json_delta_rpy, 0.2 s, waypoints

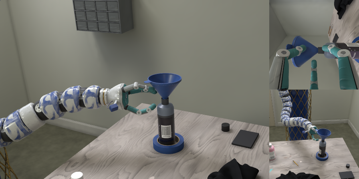R 952 138 206, 93 38 2, -17 47 -87, 53, tips 0 -34 147, 30 17 147, -30 17 146. Camera 1527 -828 703, -51 77 -38, 85 52 -8

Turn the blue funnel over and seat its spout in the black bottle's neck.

{"arm": {"position": {"x": -27.5, "y": -12.1, "z": -1.1}, "rotation": {"roll": 0.0, "pitch": 0.0, "yaw": 0.1}, "thumb": {"thumb_x": 0.0, "thumb_y": 0.0, "thumb_z": 0.1}, "index": {"index_x": 0.3, "index_y": 0.2, "index_z": -0.3}, "middle": {"middle_x": 0.3, "middle_y": 0.0, "middle_z": 0.1}}}
